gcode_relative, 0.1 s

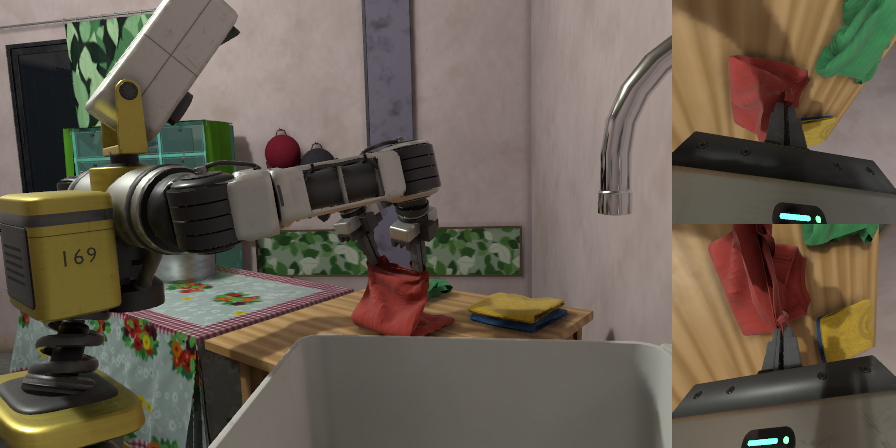R 624 -108 159, 34 17 -92, 94 2 35, 3. L 624 25 160, 35 -14 -93, 94 2 35, 3. Base. Camera -309 -838 400, 68 72 -12, 72 -69 -5

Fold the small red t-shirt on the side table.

T1 G91 G1 X9.6 Y-0.2 Z-6.8 A0.0 B-0.5 C0.0 S0.0
T2 G91 G1 X9.1 Y-0.2 Z-7.1 A0.0 B-0.7 C-0.1 S1.0
